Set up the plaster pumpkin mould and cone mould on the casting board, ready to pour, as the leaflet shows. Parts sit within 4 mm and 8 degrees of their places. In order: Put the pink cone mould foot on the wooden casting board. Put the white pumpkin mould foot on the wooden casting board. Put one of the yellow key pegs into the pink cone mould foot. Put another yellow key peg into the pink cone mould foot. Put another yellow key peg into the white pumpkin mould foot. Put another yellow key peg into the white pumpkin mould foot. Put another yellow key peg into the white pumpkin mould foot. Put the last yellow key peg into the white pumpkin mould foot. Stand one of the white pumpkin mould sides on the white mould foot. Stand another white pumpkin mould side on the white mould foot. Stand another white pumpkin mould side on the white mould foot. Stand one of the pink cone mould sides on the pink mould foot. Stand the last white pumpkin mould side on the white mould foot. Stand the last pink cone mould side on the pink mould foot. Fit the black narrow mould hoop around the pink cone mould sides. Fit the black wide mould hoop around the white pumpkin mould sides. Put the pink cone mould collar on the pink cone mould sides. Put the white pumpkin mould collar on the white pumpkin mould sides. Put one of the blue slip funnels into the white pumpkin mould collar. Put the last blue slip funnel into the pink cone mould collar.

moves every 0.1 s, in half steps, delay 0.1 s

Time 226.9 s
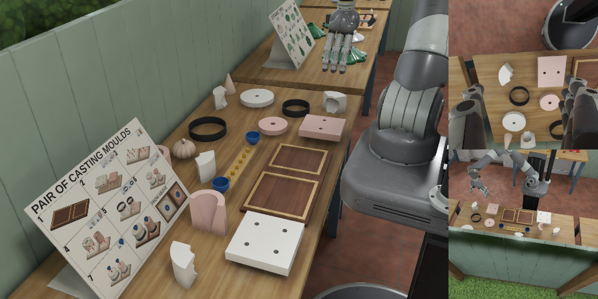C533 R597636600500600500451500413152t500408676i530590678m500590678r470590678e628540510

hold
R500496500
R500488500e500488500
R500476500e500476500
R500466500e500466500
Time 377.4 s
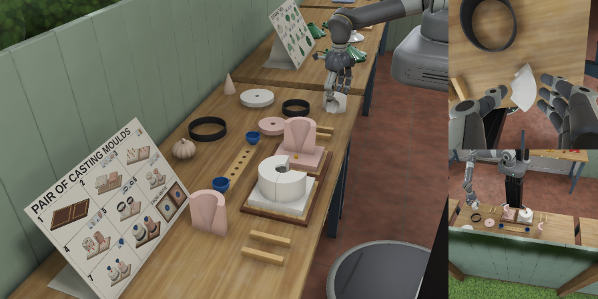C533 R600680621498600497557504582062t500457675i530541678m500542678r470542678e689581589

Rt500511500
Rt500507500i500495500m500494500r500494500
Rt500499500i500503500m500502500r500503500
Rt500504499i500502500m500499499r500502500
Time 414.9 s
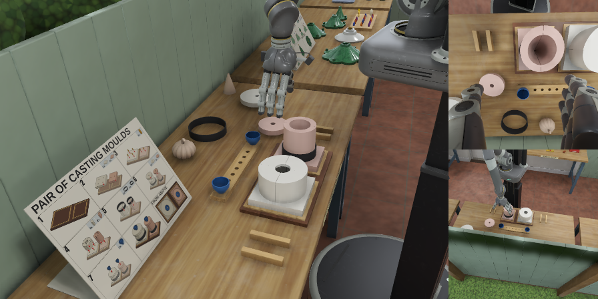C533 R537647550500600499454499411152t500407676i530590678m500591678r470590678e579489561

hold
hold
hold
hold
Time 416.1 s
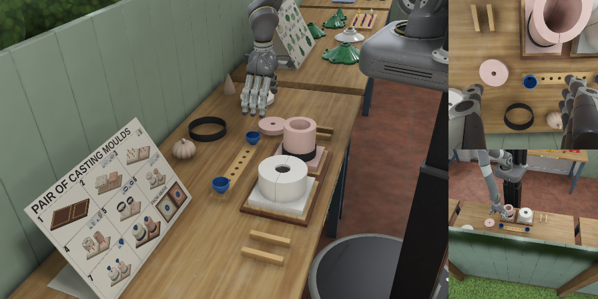C533 R520657565500600499454499411152t500407676i530590678m500591678r470590678e571504573

R405556562
R401556558502502502500
R399554555
R397552553502502502500
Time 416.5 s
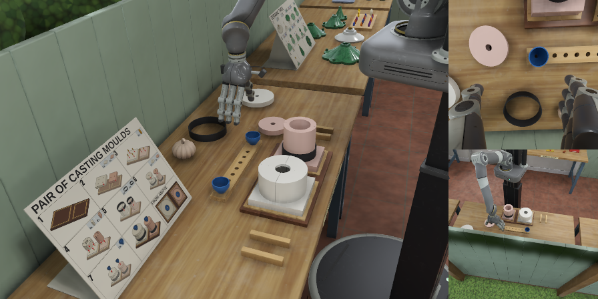C533 R498669579501600499452500412152t500407676i530590678m500591678r470590678e561524580

R398552549
R402548546
R408542540
R431530529
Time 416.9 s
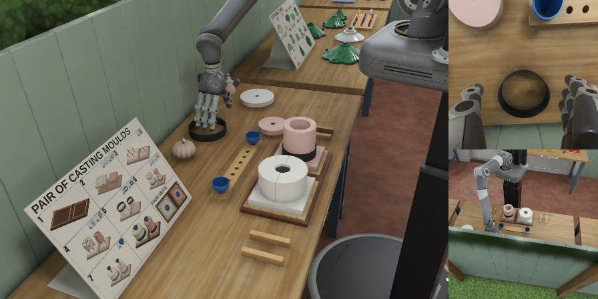C533 R477680589501600499452500413152t500407676i530590678m500591678r470590678e551547579

R455520518502502502500
R478508509
hold
hold
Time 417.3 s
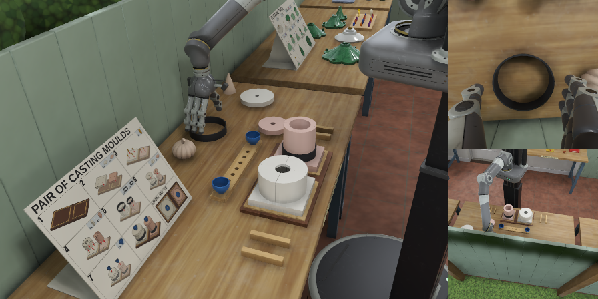C533 R471683591501600499451500413152t500407676i530590678m500591678r470590678e548554577

hold
hold
hold
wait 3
R498498502
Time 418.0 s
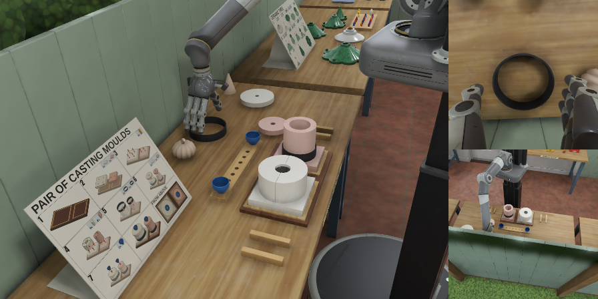C533 R471683591501600500451500413152t500407676i530590678m500591678r470590678e548554577

hold
hold
hold
R500512500
R500524500502500502500
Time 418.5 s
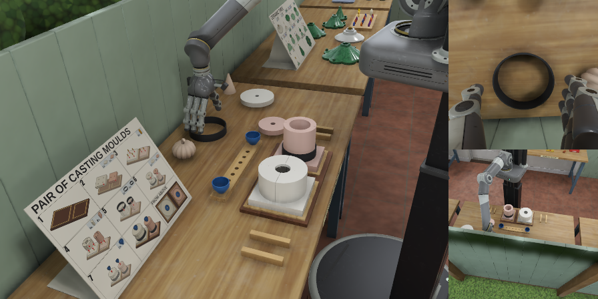C533 R471683592500600500451500413152t500407676i530590678m500591678r470590678e548555577

R500534500
R500534498
R500526500
R500516500
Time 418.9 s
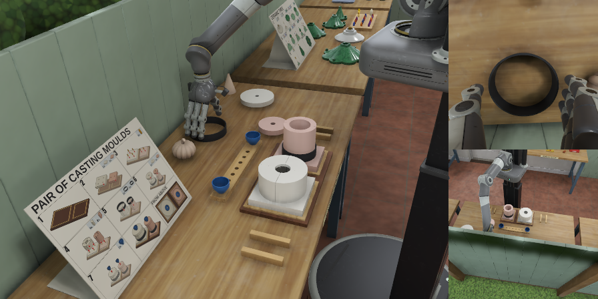C533 R471690591500600500451500413152t500407676i530590678m500591678r470590678e547560576

R500508500
hold
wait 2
Rt500509500i500492500m500491500r500492500
Rt500513500i500488500m500487500r500488500
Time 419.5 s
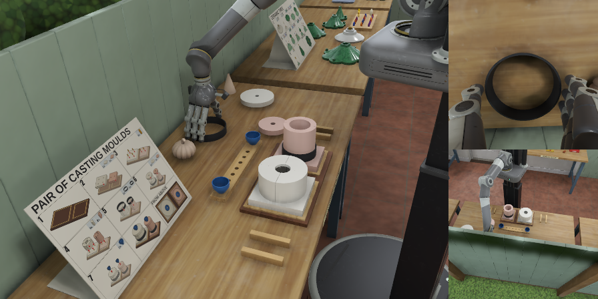C533 R471692592500600501451500413152t500407676i530590678m500591678r470590678e547561576

Rt500512500i500489500m500488500r500489500
Rt500504500i500502499m500501500r500502499
Rt500503503i500503501m500497503r500503501
Rt500509505i500498502m500492504r500499502
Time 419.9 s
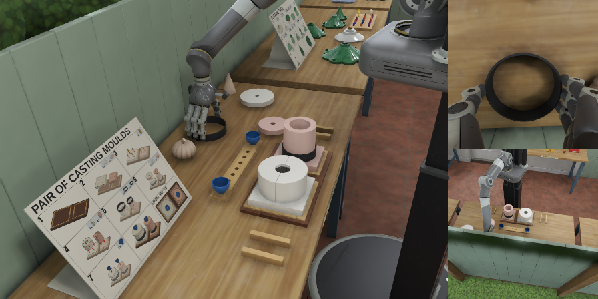C533 R471692592500600501451500413146t500416675i530582678m500585677r470581678e547561576

Rt500513505i500493503m500488504r500493503
Rm500489503
Rt500514503i500493501m500487503r500495501
Rm500487502
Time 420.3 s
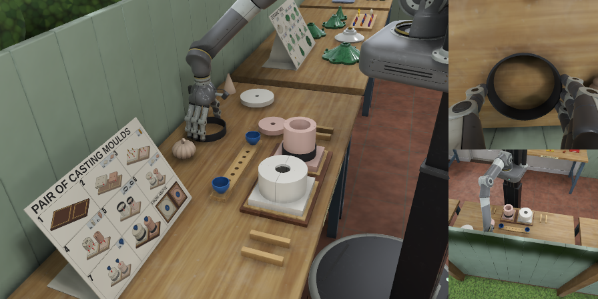C533 R471691592500600501451501413143t500417678i530580680m500584679r470579680e547561576

Rr500496500
Ri500495501
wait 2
R502480498
R506458492498498500500
R515434475e516430511
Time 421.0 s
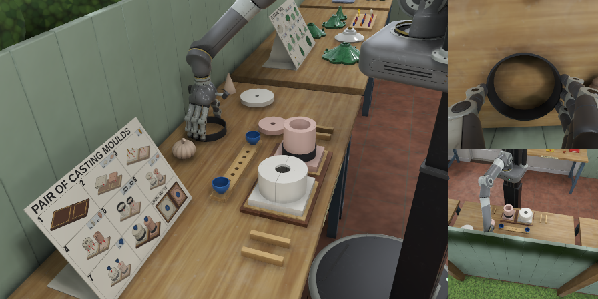C533 R471690591500600501451501413143t500417677i530580679m500583678r470579680e547559576

R528424451500498500500e518408505
R539426430500498500500e518398493
R548440416500498498500e517408485
R550452410498496498500e515418477
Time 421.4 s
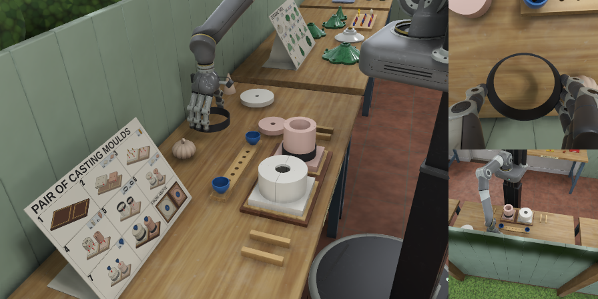C533 R476675582499600501452500412143t500417677i530580679m500583678r470579680e551540576

R552460406e511426470
R554466404498498498500e510432464
R557470403500496498500e506440460
R557476401
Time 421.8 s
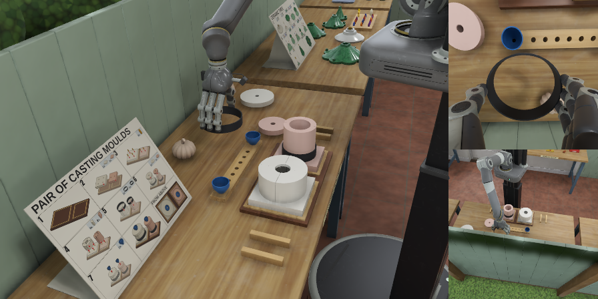C533 R490665559499600501454500411143t500417677i530580679m500583678r470579680e554519567

R555478400498498498500
R557482403498498498500
R557484403498496498500m500486503r500495501
R557486401
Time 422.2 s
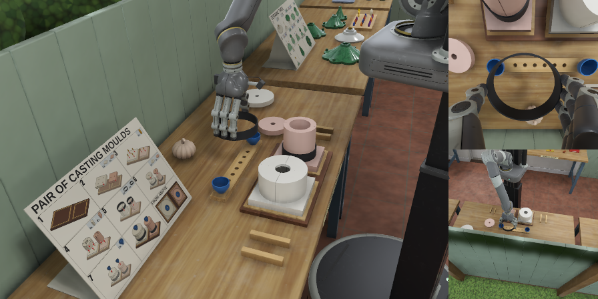C533 R502660537499600500456500410143t500417677i530580679m500583678r470579680e554509556

R557488401500496498500
R557492401
R557494401498498500500
R557496403498496500500
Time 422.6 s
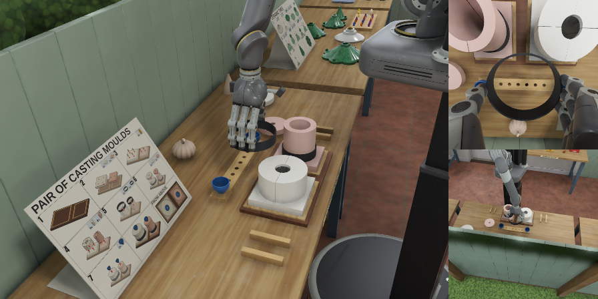C533 R514658514500600501458500409143t500417677i530579679m500583678r470578680e554502540

R557498403
R555502402t500513502r500496501
R550506410500498498500
R537510434e494504450
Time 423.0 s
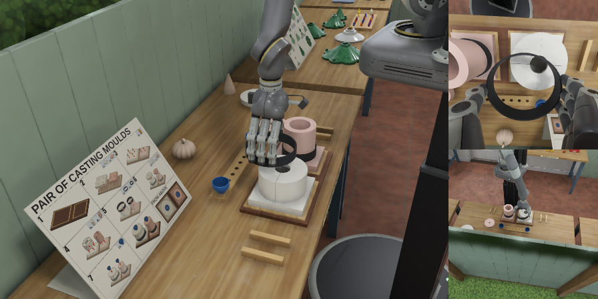C533 R527658493500600500460500408143t500417677i530579679m500583678r470578680e553499522

R526512461498498500500
R513508483
hold
hold
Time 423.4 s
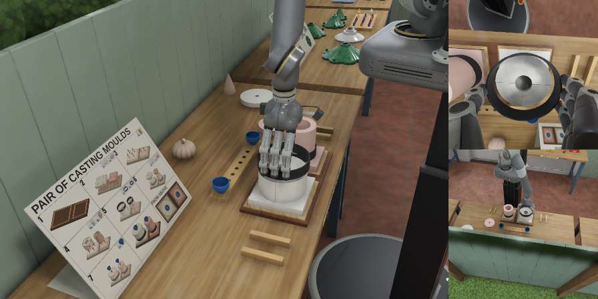C533 R531660485500600500461500408143t500417677i530579679m500583678r470578680e552500517

hold
hold
hold
hold
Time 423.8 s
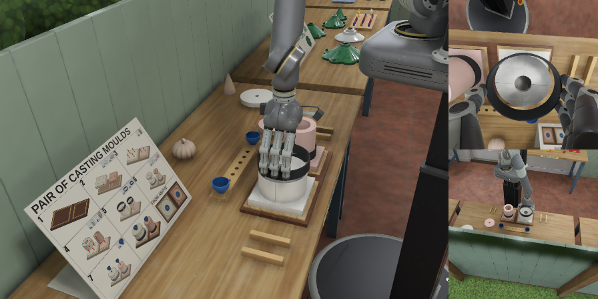C533 R531660485500600499461499408143t500417677i530579679m500583678r470578680e552500518

R500502502
R498506502502500500500
R498510502
R498510500
R500510500
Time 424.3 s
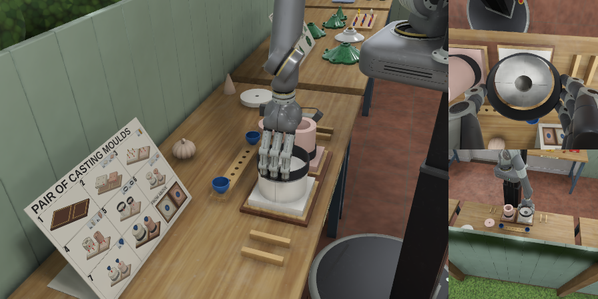C533 R531662486500600500461500408143t500417677i530579679m500583678r470578680e551501516

R500510502
R500510502
R500510500
R502510500
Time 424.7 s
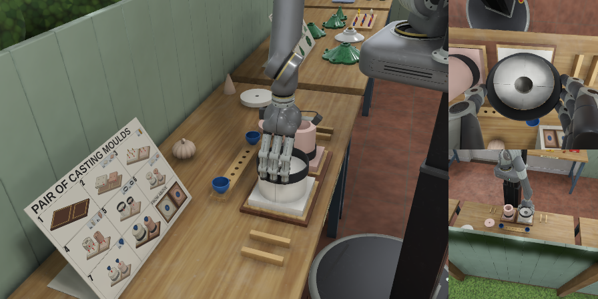C533 R531664486500600500461500408143t500417677i530579679m500583678r470578680e550503515

R502510500
R500508500
hold
hold
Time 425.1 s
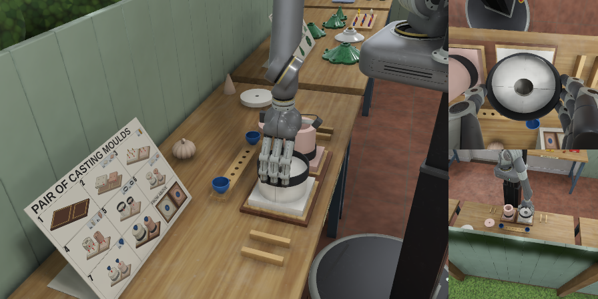C533 R531666486500600500461500408143t500417677i530579679m500583678r470578680e549504514

hold
R500512500
R500524500
R500534500
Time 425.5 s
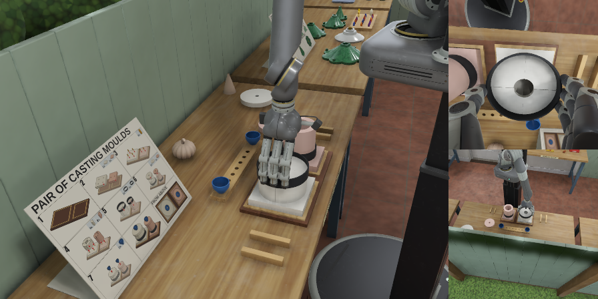C533 R531669486500600500461500408143t500417677i530579679m500583678r470578680e548506512

R500536500
R502530500t500512503m500485504
R502522500
R500516500
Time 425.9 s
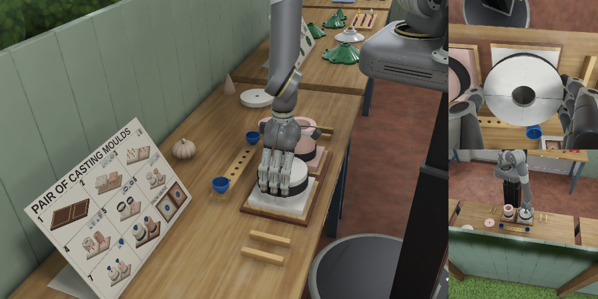C533 R531676486500600500461500408143t500417677i530579679m500583678r470578680e545511507

R500512500
hold
R500502500
hold
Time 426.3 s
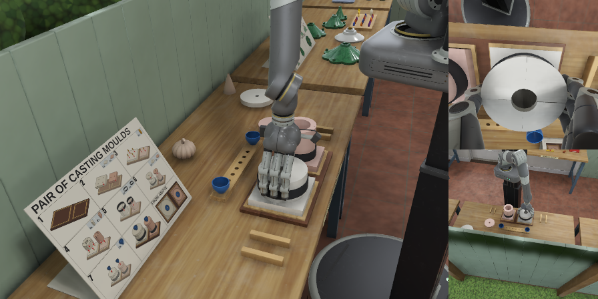C533 R531678486500600500461500408143t500416676i530579680m500583678r470578680e544512505

hold
R500502500t500506502i500498501m500493502r500498501
Rt500501500i500500501m500500501r500500501
R500502500t500499500i500502500m500501500r500502500
Rt500498500i500503500m500502500r500503500
Rt500496500i500504500m500503500r500504500
Rt500495501i500506499m500505500r500507499
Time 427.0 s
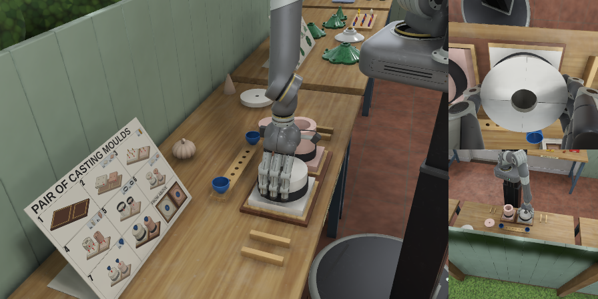C533 R531678486500600500461500408150t500413676i530583680m500586678r470582680e544513505

Rt500496501i500506499m500504500r500507499
Rt500495499i500505499r500506499
Rr500504499
hold
Ri500501500
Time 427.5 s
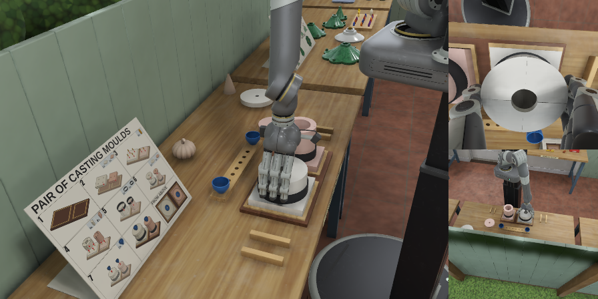C533 R531678486500600500461500408152t500406675i530590678m500591678r470590678e544513505

hold
R500490500
R500470500t500501501
R500456502
R500454502t500502501
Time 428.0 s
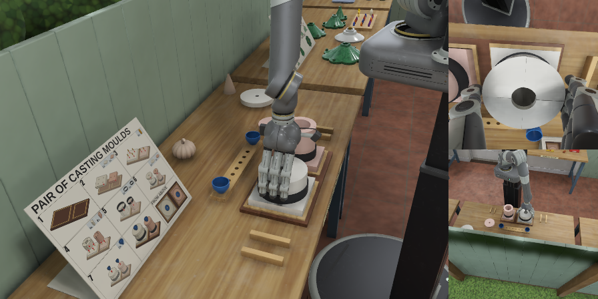C533 R531674486500600500461500408152t500405675i530591678m500591678r470590678e547508509

R502466500
R500484500
hold
hold
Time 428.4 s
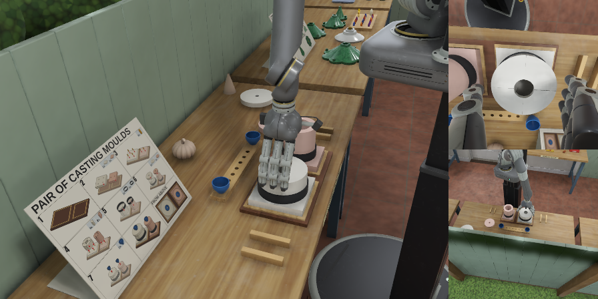C533 R531668486500600500461500408152t500407676i530591678m500590678r470590678e549505512

hold
R487490511t500508500i500491500m500491500r500492500
R471480527t500512500i500488500m500488500r500488500
R459476558i500490499m500489500r500490499
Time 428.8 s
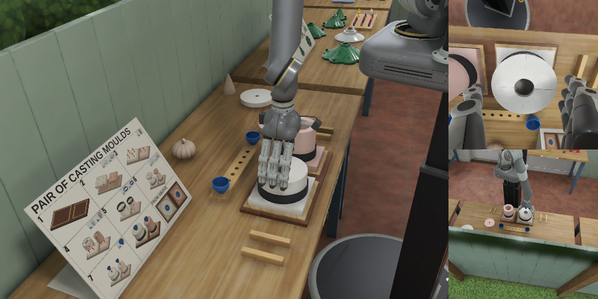C533 R530667487500600501461500408152t500410677i530588679m500588678r470588679e549505514

R456476588500498500500t500507499i500498499m500496500r500497499
R461482608t500500499i500497499m500497499r500497499
R468492621500498500500t500500499i500497500m500498500
R478500627t500502500r500498500
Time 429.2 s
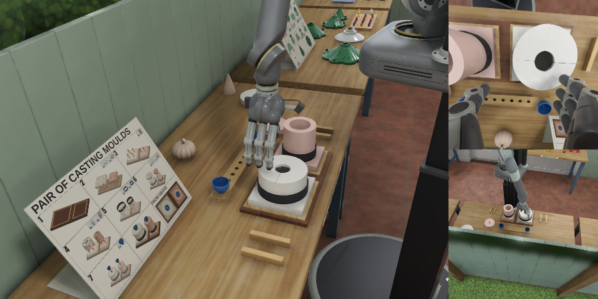C533 R520662507500600501462500407134t500420676i530577678m500576678r470577678e552503538

R486504627500498500500t500501500m500498500r500498500
R492508628500498500500t500505502i500496501m500496501r500496501
R496514628t500501500i500499500m500499500r500499500
R504520626500498500500t500501500m500501500r500501500
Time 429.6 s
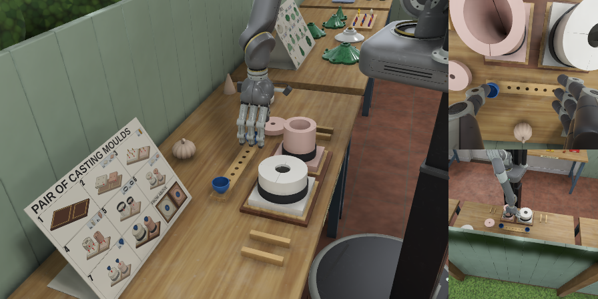C533 R517663536500600500464500407129t500422677i530574679m500574678r470574678e557506558

R508522627t500500499
R512524625i500501500
R516528623502498500500
R527536619
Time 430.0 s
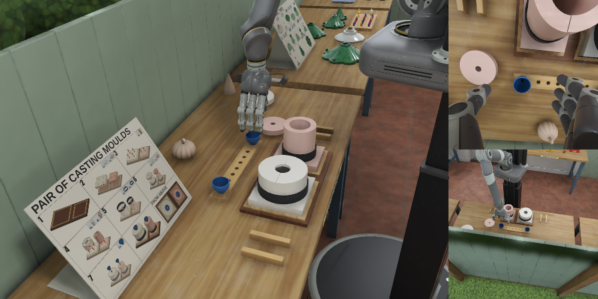C533 R519668560500600500465500406129t500422676i530575678m500575678r470575678e563511571

R535542612e539540570
R548550594500498500500e533542562
R555554571e522536543
R548544536e507522518
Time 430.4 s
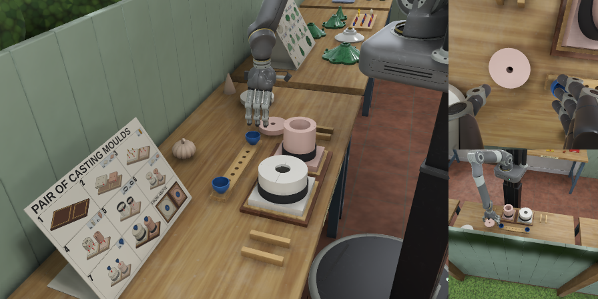C533 R528679586501600499467500406129t500422676i530575678m500575678r470575678e572522589

R536530508e496510502
R520514497
hold
hold
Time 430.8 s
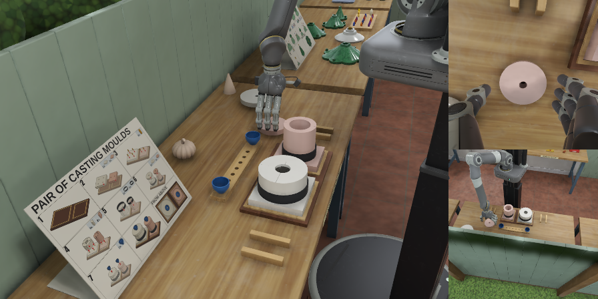C533 R535684589500600500467500406129t500422676i530575678m500575678r470575678e572524589

hold
hold
hold
hold
R500512500
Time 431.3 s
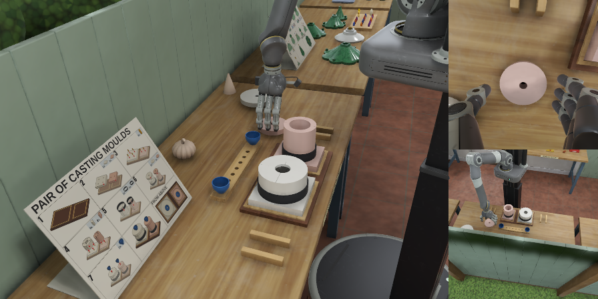C533 R535684589501600500467500406129t500422676i530575678m500575678r470575678e571523589

R500526498500500502500
R500534498
R500534500
R500528500
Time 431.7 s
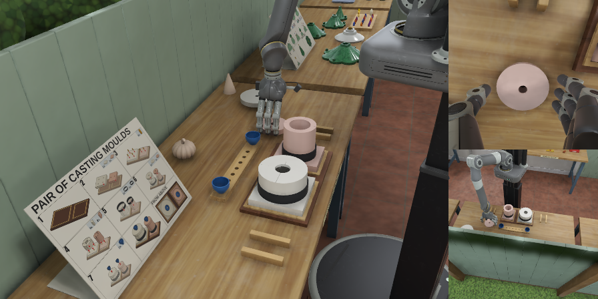C533 R535691588500600500467500406129t500422676i530575678m500575678r470575678e568529589

R500518500
R500510500
hold
hold
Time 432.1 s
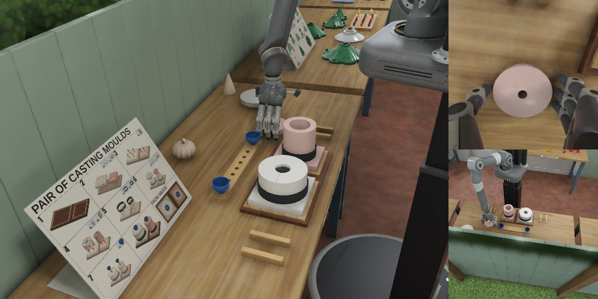C533 R535694589500600500467500406129t500422676i530575678m500575678r470575678e566531589

hold
Rt500509500i500492500m500492500r500491500
Rt500513500i500489500m500489500r500488500
Ri500489500m500489500r500488500
Rt500507500i500489500m500489500r500488500
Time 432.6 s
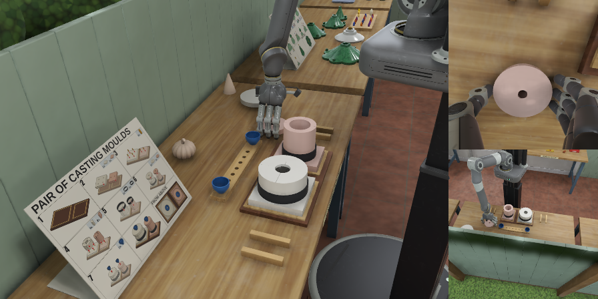C533 R535694589500600500467500406112t500431676i530567678m500566678r470566678e566531589

Rt500493500i500489500m500497500r500488500
Ri500489500m500501500r500495500
Ri500495500r500495500
Rt500499500i500501500m500499500r500499500
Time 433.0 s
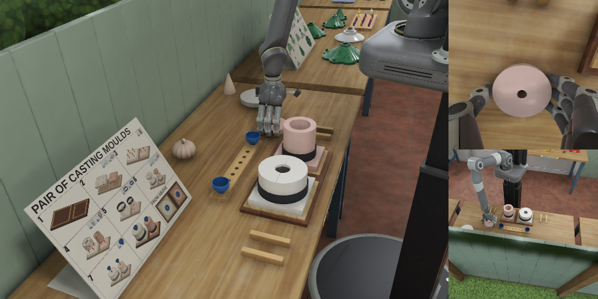C533 R534694588500600500467500406115t500426676i530555678m500564678r470555678e566531589

Rt500514501i500497500m500495500r500495500
Rt500524501i500492500m500490501r500491500
Rt500529499i500488499m500487500r500488499
Rt500525499i500488499r500487499
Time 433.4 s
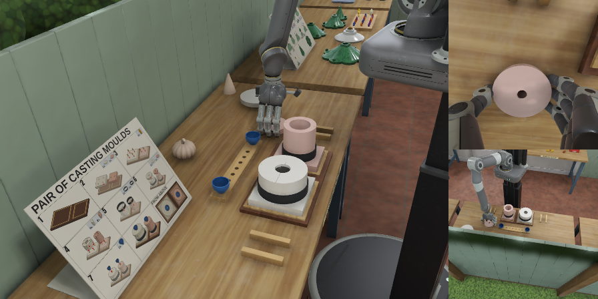C533 R535694589500600500467500406106t500433676i530554678m500562678r470554678e567531589

Rt500527499i500484499m500484500r500484499
Rt500526499
Ri500485499
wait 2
R508480496
R516456491
R529430481500500498500
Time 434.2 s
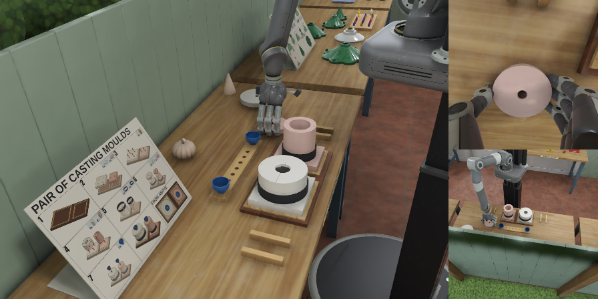C533 R536691588500600500467500406106t500433676i530554678m500562678r470553678e568526588

R539412470500502496500
R544404460498502496500
R542404448498502494500
R539410436498504494500
